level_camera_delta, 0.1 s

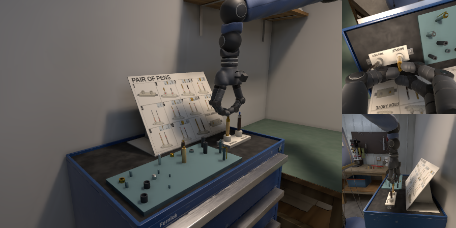R 209 196 796, 0 100 0, -91 0 -41, 0, tips 0 -10 158, 15 13 160, -15 2 156. Base. Camera 312, -1 23 97, 100 2 0

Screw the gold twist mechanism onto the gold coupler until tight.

R502502501501526501500t500513492i500484491m500496498 B500500500
